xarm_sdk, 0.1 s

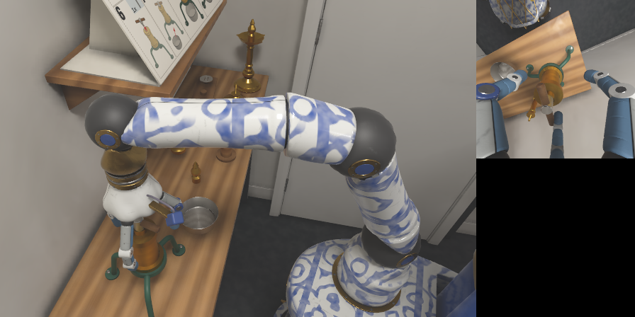R 488 237 229, 0 0 -100, 66 75 0, 99, tips 0 -58 146, 50 29 147, -45 32 147. Base. Camera 209 516 773, 26 -68 -69, -92 -40 5
arm.set_servo_cartesian([487.9, 236.9, 228.8, -179.9, -0.2, 138.8])
arm.set_gripper_position(590)
arm.move_thumb(0.0, -58.2, 146.5)
arm.move_index(50.3, 29.1, 146.9)
arm.move_middle(-45.4, 32.3, 146.5)
base.move(0.0, 0.0, 0.0)

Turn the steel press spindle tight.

arm.set_servo_cartesian([487.4, 239.2, 228.6, -179.9, -0.1, 138.1])
arm.set_gripper_position(517)
arm.move_thumb(0.0, -48.7, 146.5)
arm.move_index(42.8, 24.6, 146.9)
arm.move_middle(-41.3, 22.8, 146.5)
